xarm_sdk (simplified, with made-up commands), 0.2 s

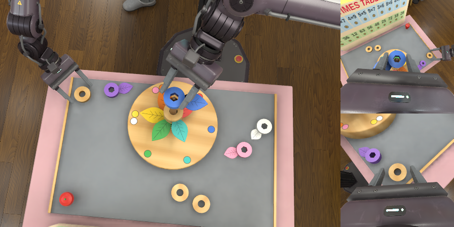R 405 -437 41, 38 56 -73, 83 -56 0, 72. L 464 -108 350, 58 -36 -73, -53 -85 0, 50. Base. Camera 676 -86 1044, -24 -3 -97, -15 99 0
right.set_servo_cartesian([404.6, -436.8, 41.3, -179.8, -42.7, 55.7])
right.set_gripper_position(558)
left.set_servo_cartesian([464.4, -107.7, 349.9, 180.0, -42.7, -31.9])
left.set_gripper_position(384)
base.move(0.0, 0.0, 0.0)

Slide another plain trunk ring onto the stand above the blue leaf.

right.set_servo_cartesian([406.1, -433.6, 31.0, -179.7, -42.8, 55.6])
right.set_gripper_position(249)
left.set_servo_cartesian([464.6, -107.1, 336.0, 180.0, -42.8, -31.9])
left.set_gripper_position(310)
base.move(-0.1, 0.0, 0.0)
